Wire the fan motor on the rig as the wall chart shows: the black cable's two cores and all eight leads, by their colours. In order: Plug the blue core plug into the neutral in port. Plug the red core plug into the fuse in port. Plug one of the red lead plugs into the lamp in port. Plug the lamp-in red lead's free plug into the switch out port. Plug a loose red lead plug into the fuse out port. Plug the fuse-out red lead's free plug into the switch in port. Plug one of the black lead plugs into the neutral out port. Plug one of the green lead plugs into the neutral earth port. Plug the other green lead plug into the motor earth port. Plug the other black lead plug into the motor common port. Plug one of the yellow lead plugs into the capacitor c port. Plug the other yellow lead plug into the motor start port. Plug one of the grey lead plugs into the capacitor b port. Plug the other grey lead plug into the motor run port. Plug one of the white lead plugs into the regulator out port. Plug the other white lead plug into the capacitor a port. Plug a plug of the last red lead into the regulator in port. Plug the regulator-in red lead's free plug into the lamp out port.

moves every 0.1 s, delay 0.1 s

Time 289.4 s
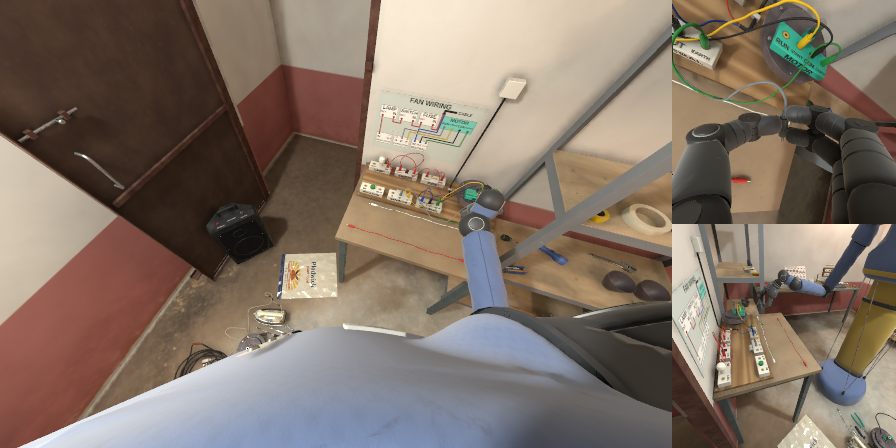C557 R653691392550574545587453482003t500486659i515511660m485513661e609678242

R494495537529513496500e448519510
R496499534530512496500m500492495e445519505
R499501532531511497500e453514504
R502504529532510497500e464510501
R505505526532508498500e474506503
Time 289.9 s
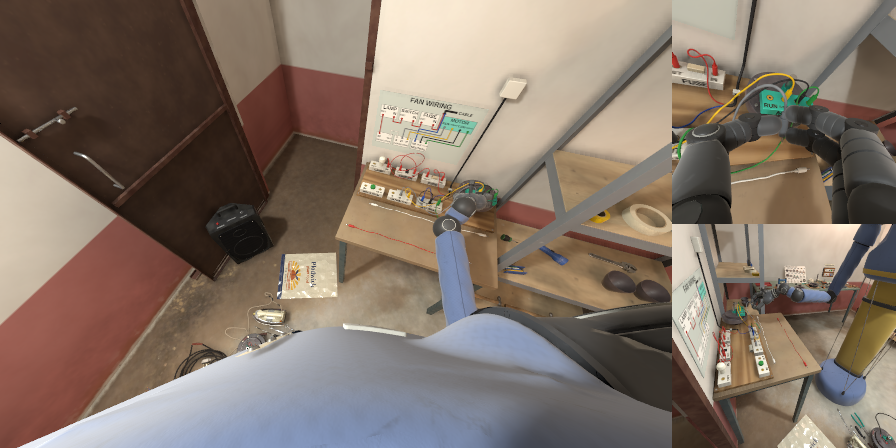C557 R653690408563546562577466446003t500486659i515510660m485513661e591685246

R507506524532506498500e481504505
R509506523531504498500
R513507523524502499500
R516507522515501499500
R515504518507500499500
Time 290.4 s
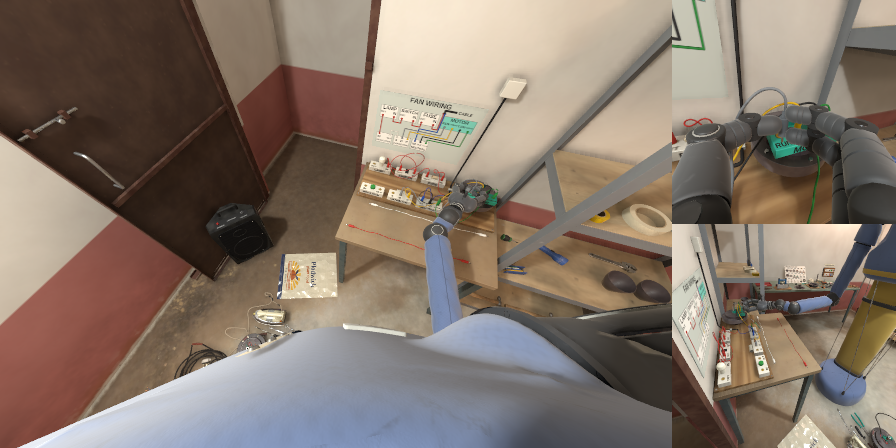C557 R659693422570512570571496430003t500486659i515510660m485513661e581687251

R511503511
R505500505
hold
R499499499500500500500
hold
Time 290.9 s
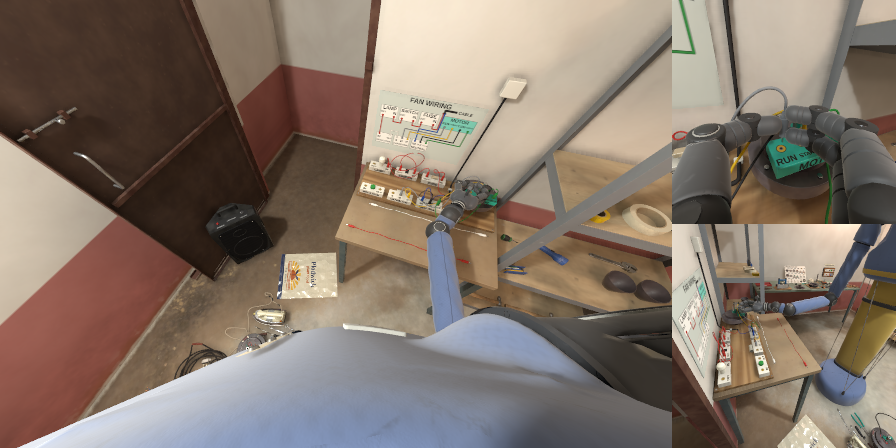C557 R663694426570509571571498430003t500486659i515510660m485513661e582686257

hold
R499498499
hold
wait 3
R497501497
R496504496
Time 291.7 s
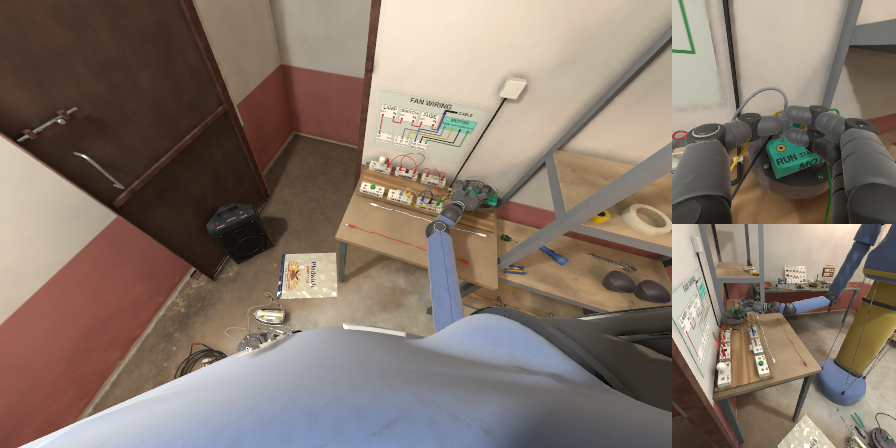C557 R663694426570509571571498430003t500486659i515510660m485513661e582686257

R497505498
R500504501
R501504501
R501503500
hold
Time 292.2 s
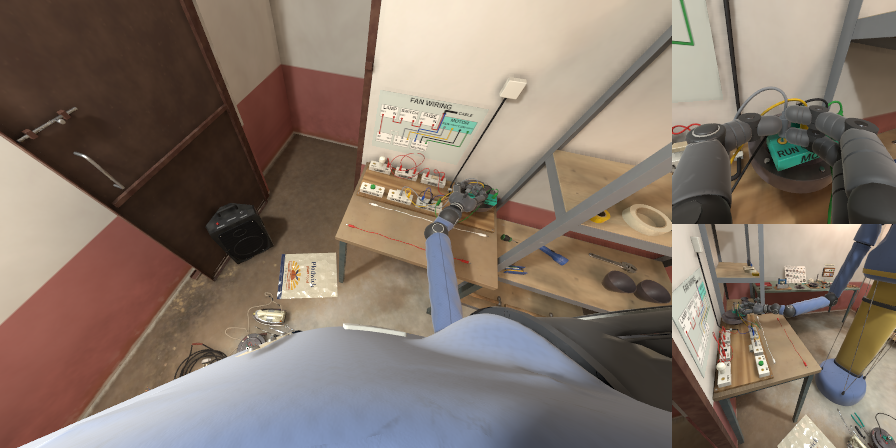C557 R663698426570509571571498430003t500486659i515510660m485513661e581686257

hold
hold
hold
hold
R499503499
R500505499
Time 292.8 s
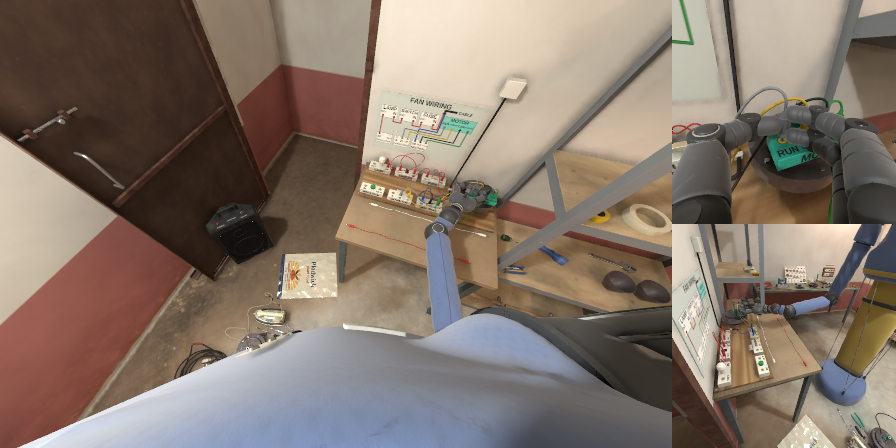C557 R663698427570509571571498430003t500486659i515510660m485513661e581686257

R500505499
Re504499502
hold
hold
hold
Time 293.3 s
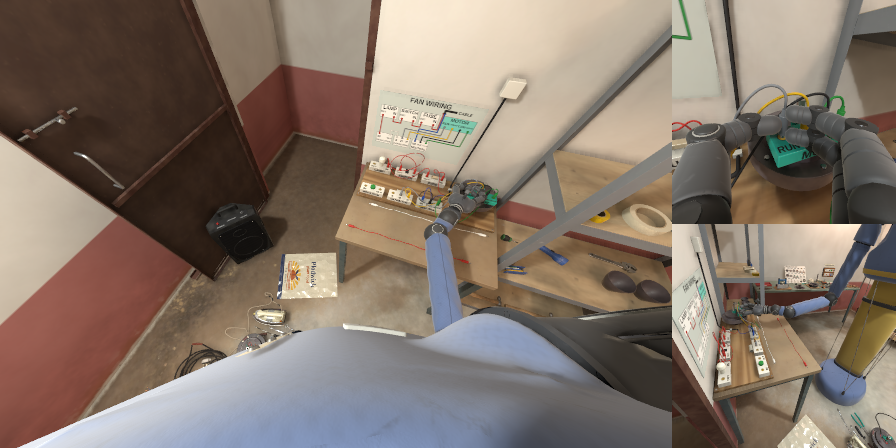C557 R663700427570509571571498430003t500486659i515511660m485512660e582686257

Rt500508495i500494496m500493497
Rt500506497i500495498m500495498
Rt500502499i500498499m500498499
Rt500499500i500501500m500501500
Rt500497500i500502500m500502500
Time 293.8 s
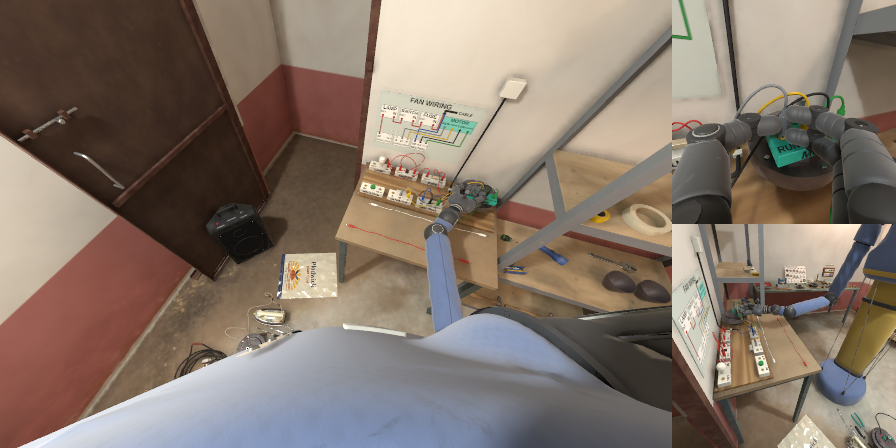C557 R663700427570509571571498430004t500486659i515511661m485513661e582686257

Rt500496500i500504500m500504500
Rt500495500i500505500m500505500
Ri500508500m500505500
Ri500508500
Ri500505500
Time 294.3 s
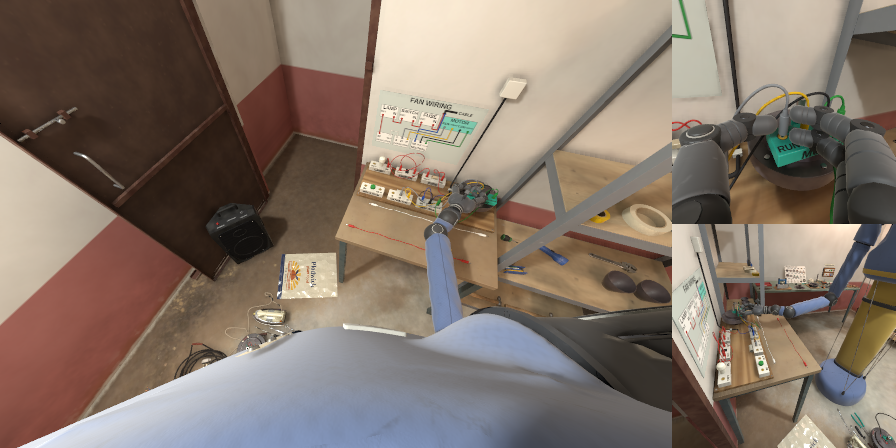C557 R663700426570509571571498430015t500480659i515517660m485518661e582686257

Ri500501500
R499497499i500499500m500500499
R501491501
R504487503i500499500
R503489502
R501495500
